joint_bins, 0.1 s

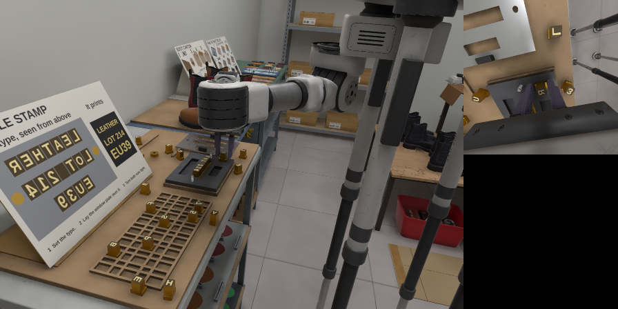R joints -62 92 97 143 94 84 8, 530 -48 60, 0 0 -100, -100 -1 0, 29. Torso joints 684. Base. Camera 268 891 502, 22 -88 -42, -96 -27 6

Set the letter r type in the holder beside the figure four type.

128 128 128 128 128 128 128 3 128 128 128 128
